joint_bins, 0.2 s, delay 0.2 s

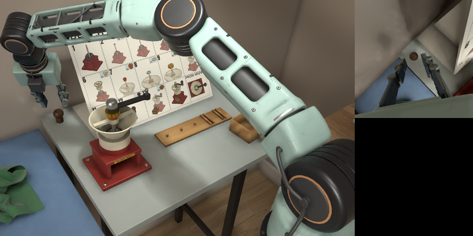R joints -153 -68 -124 59 -78 72 84, 741 -144 94, 22 -36 -91, -84 -54 1, 44. Torso joints 425. Base. Camera 82 413 679, 34 -71 -62, -88 -47 5

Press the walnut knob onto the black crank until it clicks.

128 128 128 128 128 128 128 81 128 128 128 128
